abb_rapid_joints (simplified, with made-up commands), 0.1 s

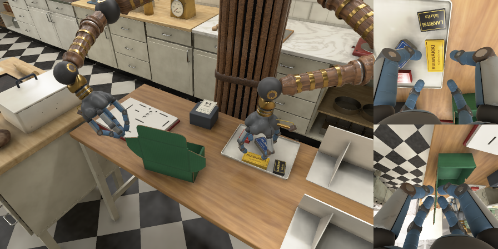R joints 51 76 -97 68 118 -71 -129, 777 -279 216, -4 61 -79, -74 52 43, 20, tips 0 -20 179, 20 0 179, 0 19 179, -20 0 179. L joints 56 72 -115 117 62 -77 -71, 537 213 98, 0 0 -100, 76 66 0, 93, tips 0 56 179, 56 0 179, 0 -56 179, -56 0 179. Torso joints 517. Base. Camera 1333 276 863, -69 -33 -65, -41 91 -3
T_ROB_R: MoveAbsJ [50.5,76.0,-96.8,68.3,117.9,-70.8,-129.3], v10, fine, tool0;
T_ROB_R: g_MoveTo 19.9;
T_ROB_R: Set_thumb [0.0,-20.1,179.0];
T_ROB_R: Set_index [19.5,-0.2,179.0];
T_ROB_R: Set_middle [0.1,19.4,178.7];
T_ROB_R: Set_ring [-19.5,-0.4,179.1];
T_ROB_L: MoveAbsJ [56.1,72.5,-114.9,116.9,62.1,-76.9,-71.1], v10, fine, tool0;
T_ROB_L: g_MoveTo 92.7;
T_ROB_L: Set_thumb [0.0,56.2,179.1];
T_ROB_L: Set_index [55.9,0.1,179.1];
T_ROB_L: Set_middle [0.3,-56.1,178.9];
T_ROB_L: Set_ring [-55.8,0.1,179.1];
Set_torso [517.3];
Set_base [0.0,0.0,0.0];

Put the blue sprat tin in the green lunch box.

T_ROB_R: MoveAbsJ [50.6,76.0,-96.8,68.4,117.8,-70.8,-129.3], v10, fine, tool0;
T_ROB_R: Set_index [19.9,-0.3,179.2];
T_ROB_R: Set_middle [0.1,19.4,179.0];
T_ROB_R: Set_ring [-19.9,-0.4,179.3];
T_ROB_L: MoveAbsJ [57.4,71.6,-115.2,118.3,61.0,-77.9,-66.4], v60, fine, tool0;
T_ROB_L: g_MoveTo 96.3;
T_ROB_L: Set_thumb [0.0,58.2,179.1];
T_ROB_L: Set_index [58.0,0.1,179.1];
T_ROB_L: Set_middle [0.3,-58.1,178.9];
T_ROB_L: Set_ring [-57.8,0.1,179.1];
